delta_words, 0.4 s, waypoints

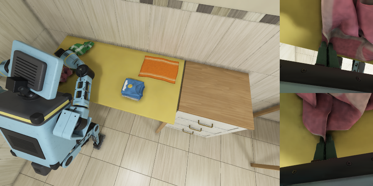R -620 955 694, 0 100 1, -70 0 71, 2. L -850 952 539, -4 99 -12, 98 1 -22, 2. Base. Camera 1787, 0 90 43, 100 1 0

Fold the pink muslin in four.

R right 4 up 40 away 1 tipaway 1 tipright 1 open 3 L right 5 up 37 away 11 tipaway 2 close 1 B500500500
